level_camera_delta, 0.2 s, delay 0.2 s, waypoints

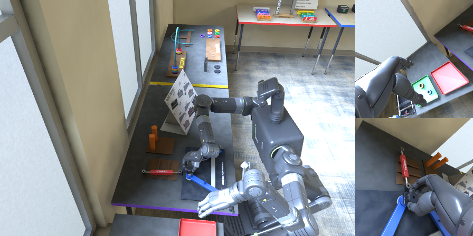R 73 1224 1044, 0 100 0, -83 0 56, 25, tips 14 27 124, 25 65 125, 6 67 125, -10 43 56, -22 41 51. L 151 941 601, 0 100 0, 99 0 -10, 96, tips 15 12 123, 21 -106 124, 4 -106 125, -13 -107 122, -28 -104 102. Base. Camera 1313, 0 63 77, 100 0 0

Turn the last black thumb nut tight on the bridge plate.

R501499500500539499486t505529489i497485495m500483493r500500501l500500500 L500500500500500500500 B500500500
